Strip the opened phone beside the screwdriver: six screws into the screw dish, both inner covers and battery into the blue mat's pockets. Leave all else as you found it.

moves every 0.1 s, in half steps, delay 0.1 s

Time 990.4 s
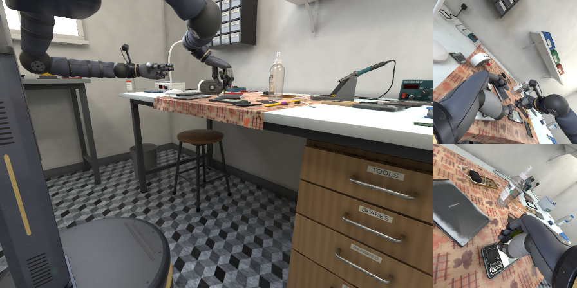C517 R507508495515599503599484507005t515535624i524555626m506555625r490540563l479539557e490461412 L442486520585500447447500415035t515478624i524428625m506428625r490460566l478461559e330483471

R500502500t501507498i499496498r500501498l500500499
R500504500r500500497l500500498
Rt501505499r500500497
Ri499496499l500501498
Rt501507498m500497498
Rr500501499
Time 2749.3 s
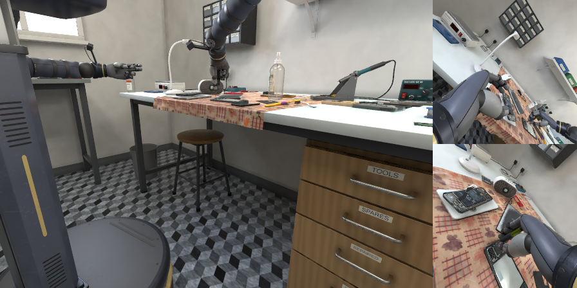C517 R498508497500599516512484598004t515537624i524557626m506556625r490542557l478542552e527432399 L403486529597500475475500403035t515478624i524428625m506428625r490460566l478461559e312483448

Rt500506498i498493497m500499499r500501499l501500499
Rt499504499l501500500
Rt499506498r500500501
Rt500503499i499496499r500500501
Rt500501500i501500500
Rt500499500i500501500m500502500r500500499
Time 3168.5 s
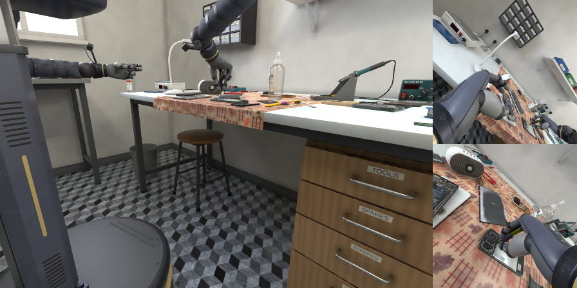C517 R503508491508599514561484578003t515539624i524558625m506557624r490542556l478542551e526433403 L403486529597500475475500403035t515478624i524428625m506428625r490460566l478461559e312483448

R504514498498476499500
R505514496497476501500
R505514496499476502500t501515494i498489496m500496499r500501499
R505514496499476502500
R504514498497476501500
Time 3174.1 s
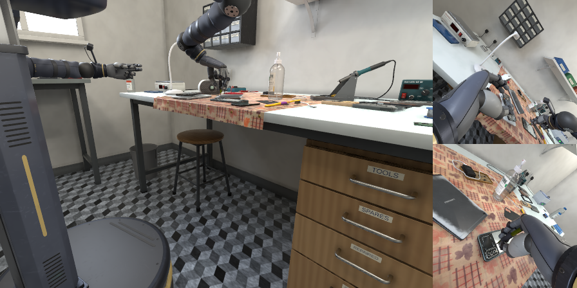C517 R502508492516599502599484498003t515539624i524558625m506556624r490540559l479540554e512445426 L403486529597500475475500403035t515478624i524428625m506428625r490460566l478461559e312483448

R502514497497492501500i498490497l500501498
R502514497497486501500
R502514497499482502500r499501499
R503514495499478502500
R503514495499476502500
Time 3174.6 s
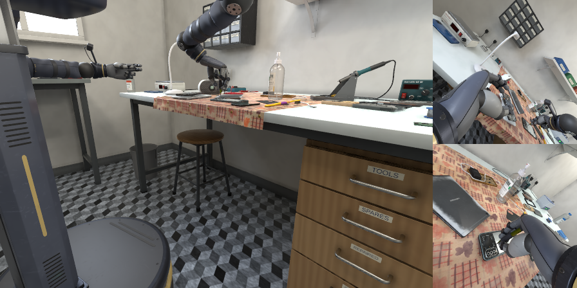C517 R502508492515599503598484508003t515539624i523558626m506556624r490541557l478541551e513444424 L403486529597500475475500403035t515478624i524428625m506428625r490460566l478461559e312483448

R502514494499476502500r500502499l500501500e515488484
R500514496497476501500
R502514497497476501500
R503514495499476502500
R502514494499476502500
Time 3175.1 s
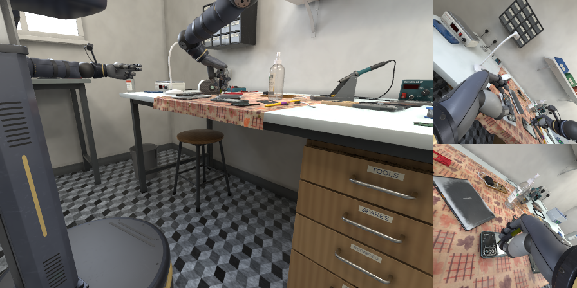C517 R502508492515599506594484530003t515539624i523558626m506556624r490543556l478542551e518441419 L403486529597500475475500403035t515478624i524428625m506428625r490460566l478461559e312483448

R503514495497476501500
R502514497497476501500
R500514496497478501500
R503514495499478502500
R503514495499476502500
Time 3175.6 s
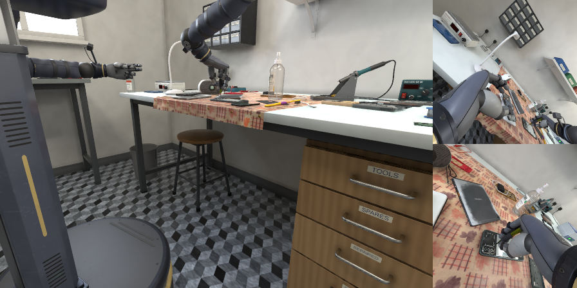C517 R502508491513599509585484550003t515539624i523558626m506556624r490543556l478542551e521438413 L403486529597500475475500403035t515478624i524428625m506428625r490460566l478461559e312483448

R503514495497476501500e513486480
R503514495497476501500
R502514497497476501500
R503514495499476502500
R503514495499476502500i498489496m500496499
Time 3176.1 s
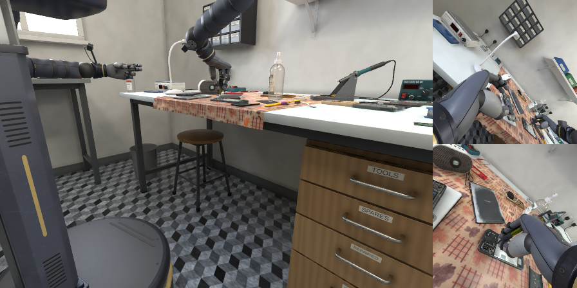C517 R502508491511599512572484568003t515539624i523558626m506556624r490543556l478542551e524435408 L403486529597500475475500403035t515478624i524428625m506428625r490460566l478461559e312483448

R503514495497476501500
R502514497497476501500
R502514497497476501500
R502514497499476502500e507484485
R505514496499476502500e506484487
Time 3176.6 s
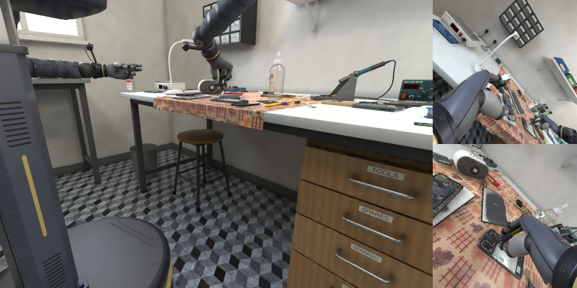C517 R503508491508599514555484582003t515539624i524558626m506556625r490543556l478542551e527432402 L403486529597500475475500403035t515478624i524428625m506428625r490460566l478461559e312483448

R504514498497476501500e505492484
R502514497497476501500e505492484
R504514498499476502500
R504514498499476502500
R503514495497478501500
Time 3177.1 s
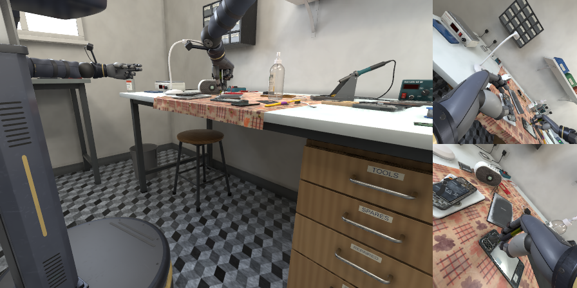C517 R503508491505599516535484592003t515539624i524558625m506556625r490543556l478542551e528428398 L403486529597500475475500403035t515478624i524428625m506428625r490460566l478461559e312483448

R504514498497478501500
R504512498497476501500
R504510498497478501500
R503510499499480502500
R503510499500484500500
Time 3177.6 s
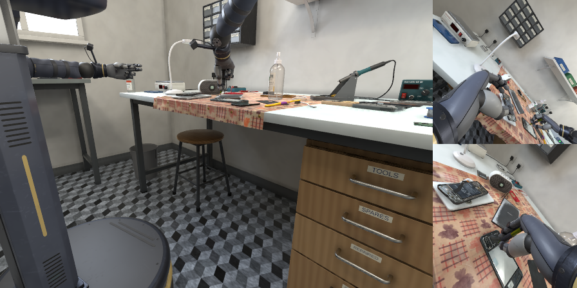C517 R503508491501599515514484598003t515539624i524558626m506556625r490543556l478542551e529424396 L403486529597500475475500403035t515478624i524428625m506428625r490460566l478461559e312483448

R501508498500490500500
R501508498497494501500
hold
hold
R501508498500500500500
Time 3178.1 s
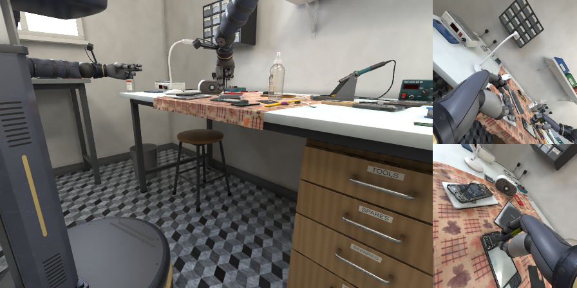C517 R503508491500599515505485599003t515539624i524558625m506556625r490543556l478542551e530422397 L403486529597500475475500403035t515478624i524428625m506428625r490460566l478461559e312483448

hold
hold
R501506498t501511496i499492497m500497499
R501504498t500504499i500497499m500499500
R500504500t500499500i500501500m500501500
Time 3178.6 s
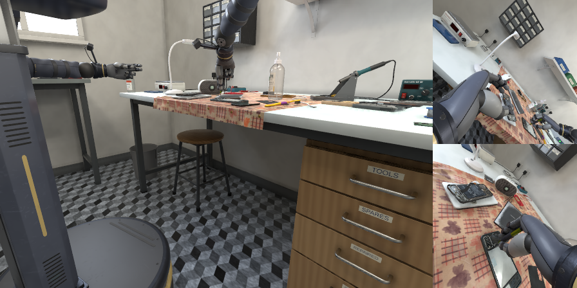C517 R503508491500599516505484599003t515539624i524558626m506556625r490543556l478542551e530422396 L403486529597500475475500403035t515478624i524428625m506428625r490460566l478461559e312483448

R500504500500504500500t500498500i499502500m500502500
R500504500500518500500t500497500i499504500m500503500
R498504499500536500500t500496500i500504500m500504500e495526504
R498504499497558501500t501493500i500507500m500508500r500498503l501498503
R497504501499572502500i500504500m500506500r500499503l500499503
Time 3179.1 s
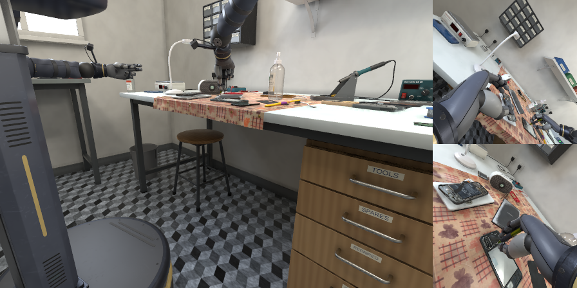C517 R503508491502599516519484597011t514535624i524562626m506560625r490543556l478542551e529425396 L403486529597500475475500403035t515478624i524428625m506428625r490460566l478461559e312483448

R494504501500578500500r500498506l501498505e479544551
R494504501498580499500t500498500r500499503l500499503
R495504504498580499500r500500502e467540574
R498504503499580497500r500500502l500500502
R498504503499580497500e455538573
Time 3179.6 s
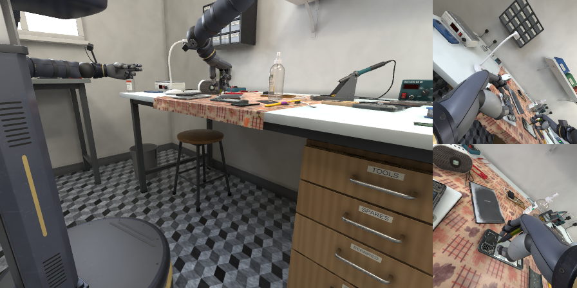C517 R503508491511599510578485560022t515529624i524566626m506565625r490541561l478539556e523436410 L403486529597500475475500403035t515478624i524428625m506428625r490460566l478461559e312483448

R497504505500578500500r500500502
R497504505500566500500r500500502l501500502
R497504501498548499500r500500502
R498504499497526501500e482508524
Rr500499501
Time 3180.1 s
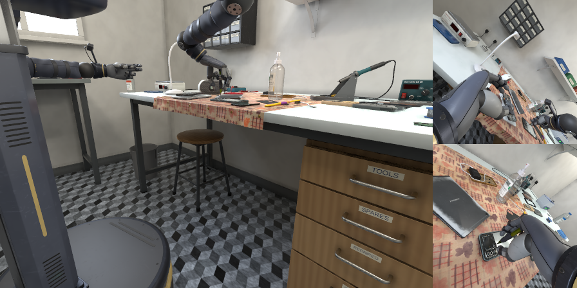C517 R502508492515599502599485502022t515529624i524566626m506566625r490541565l479539559e512445425 L403486529597500476476500403035t515478624i524428625m506428625r490460566l478461559e312483448

R502504501500502500500r500499501
hold
hold
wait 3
Rt500504500i500494500m500495500
hold
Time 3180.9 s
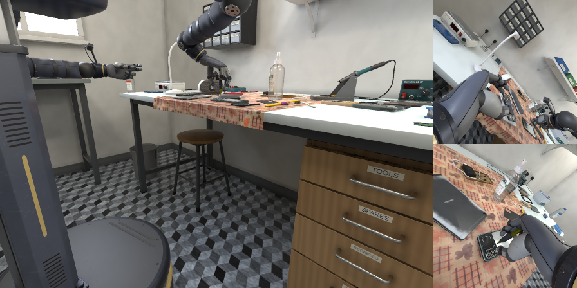C517 R502508492515599501599485498022t515529624i524566626m506565625r490540566l479539559e512444426 L403486529597500475475500403035t515478624i524428625m506428625r490460566l478461559e312483448

Ri500494499m500495500
Rt500503500i500494499m500495500
Rt500503500i500495500m500495500
Ri500501500
Rt500503501i500501500m500499500
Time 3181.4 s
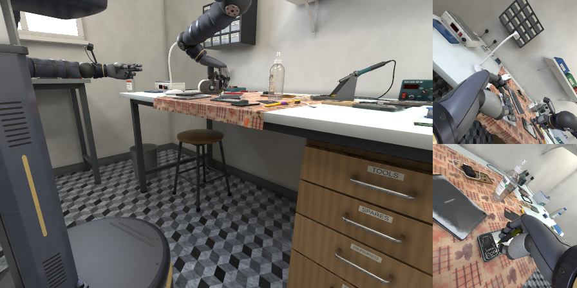C517 R502508492515599501599485498009t515534624i524558626m506558625r490540566l479539559e512444426 L403486529597500475475500403035t515478624i524428625m506428625r490460566l478461559e312483448

Rt500503501
R500504500t500501499i499496499m500498499
Rt501507497i499493498m500495498r500500498l500500499
Rt501513494i498490497m500492496r500500497l500500497
Rt501515494i498490497m500491496
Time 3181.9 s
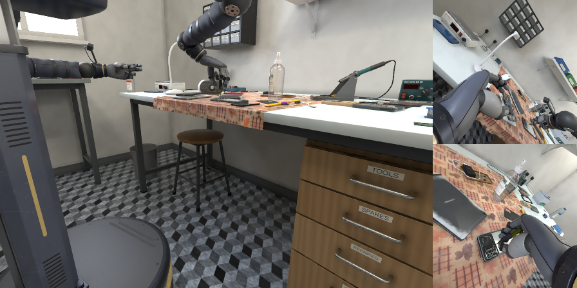C517 R502508492515599501599485498005t516537624i524558625m506556625r490540565l479539559e512444426 L403486529597500475475500403035t515478624i524428625m506428625r490460566l478461559e312483448

Rt501515494i498490497r500500497
Rr500500497l501501498
R500506500l501501498
R499508497m499492496r500500497l501501498
R499510497l500500498
R501512498r500501497l500500498
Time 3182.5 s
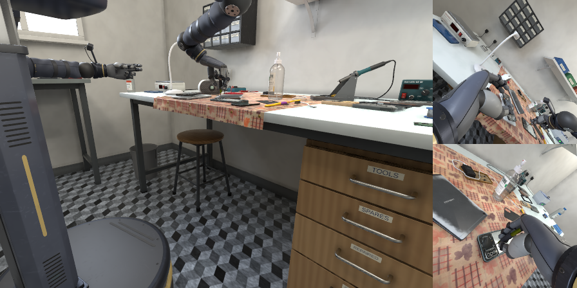C517 R502508492516599501599484498003t515538623i524557626m507555625r490540560l479541554e512444426 L403486529597500475475500403035t515478624i524428625m506428625r490460566l478461559e312483448

hold
R499514497499496502500r500501498l500501498
R499514497499490502500
R499512497499486502500
R500514496499482502500t502514495r499501499
R500514496499478502500
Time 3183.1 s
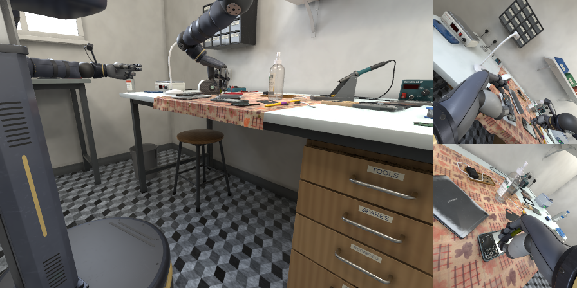C517 R502508492516599502599484504003t515538623i524557626m506555625r490541557l478541552e513444425 L403486529597500475475500403035t515478624i524428625m506428625r490460566l478461559e312483448

R500512496497476501500
R500514496497476501500
R500514496499476502500
R500512496499476502500e515488481
R500514496499476502500e514486483
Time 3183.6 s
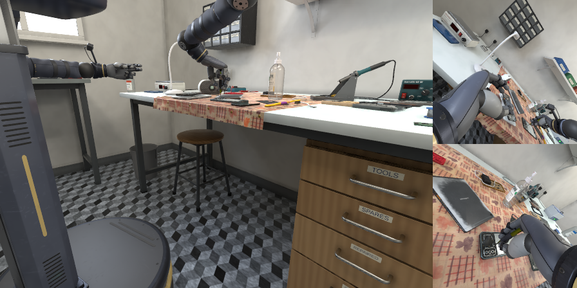C517 R502508491515599506595484525003t516538623i524557626m506554624r490542556l478541551e517442420 L403486529597500475475500403035t515478624i524428625m506428625r490460566l478461559e312483448

R500514496497476501500
R500514496497476501500
R500514496498476503500
R500512496498476503500
R500514496497476501500t500513495i498489496m499493497r500501499
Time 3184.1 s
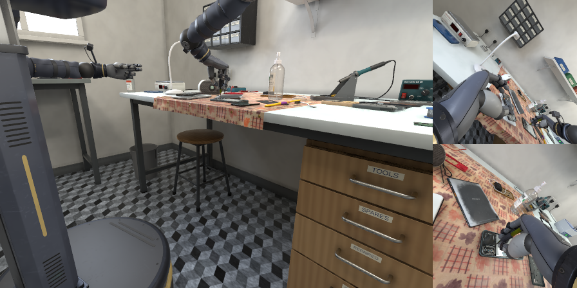C517 R502508491514599509587484546003t516538623i524557626m506554624r490542556l478541551e521438414 L403486529597500475475500403035t515478624i524428625m506428625r490460566l478461559e312483448

R500514496497476501500
R500512496499476502500
R502514497499476502500t501514495i497488495
R502514497499476502500
R502512497499476502500e510488480
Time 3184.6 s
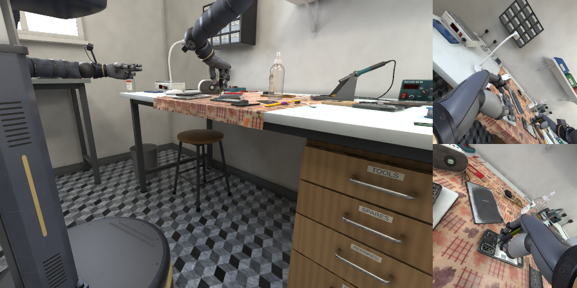C517 R503508491512599512575484564001t515538623i525557625m505552624r490543556l478541551e524436408 L403486529597500475475500403035t515478624i524428625m506428625r490460566l478461559e312483448

R502514497497476501500e510488480
R502514497497476501500e508488484
R500512496497476501500e507490481
R503514495499476502500t502514495m500496499e507492478
R502514497499476502500
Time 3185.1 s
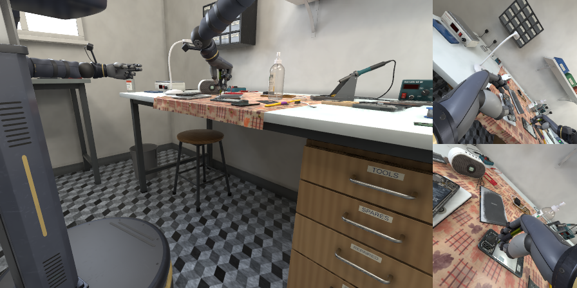C517 R503508491509599514558484579001t515538623i525556625m505552624r490543556l478541551e526432403 L403486529597500475475500403035t515478624i524428625m506428625r490460566l478461559e312483448

R502512497497476501500
R502514497497476501500
R502514497498476503500
R503514495498476503500t502513496m500497498
R502514497497476501500
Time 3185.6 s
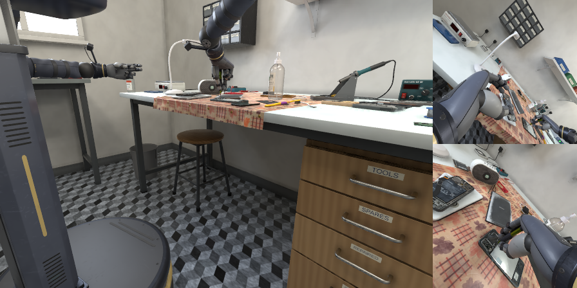C517 R503508491505599515539484591001t515538623i525556625m505552624r490543556l478541551e528429398 L403486529597500475475500403035t515478624i524428625m506428625r490460566l478461559e312483448

R502514497497476501500t502512496m500498499
R502512497499476502500
R504512498499476502500t501510497m501499500
R504510498497478501500t500511496i497492497m500497498
R503510499497482501500
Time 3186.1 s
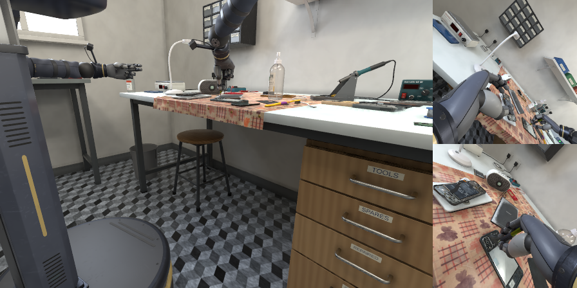C517 R503508491502599516518484597000t516538623i525556625m505551624r490543556l478541551e529425396 L403486529597500475475500403035t515478624i524428625m506428625r490460566l478461559e312483448

R500508500500486500500t500510497i497492498
R501508498500488500500i498491497m501499499
R503508499
Ri498491497
Rt499508497i498492497m500499500
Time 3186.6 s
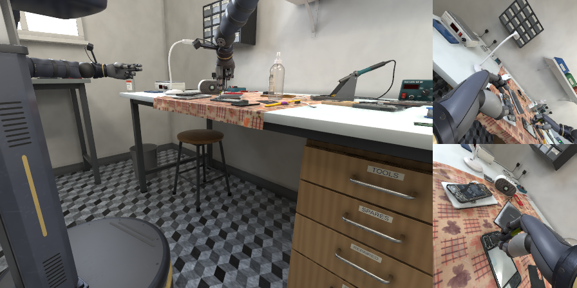C517 R504508491500599516506484599001t517539624i525558626m506551623r490543556l478541551e530422396 L403486529597500475475500403035t515478624i524428625m506428625r490460566l478461559e312483448

Rt498506498i498493498m499500500
Rt498505498
Rt498504498i498494498m500501500
Rr500500501
Ri498494498m501500500
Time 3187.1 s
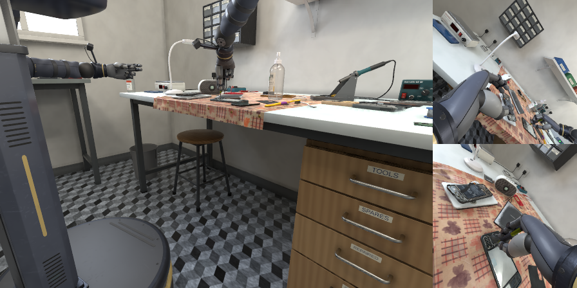C517 R503508491500599516505484599001t516538624i525557626m505552624r490543556l478541551e530422396 L403486529597500475475500403035t515478624i524428625m506428625r490460566l478461559e312483448

Rt500508497i498492497m501498499
R501506498t501513495i497490496m500496498
R500504500t501514495i497489496r500501499
R500500500m500496498
R500496500
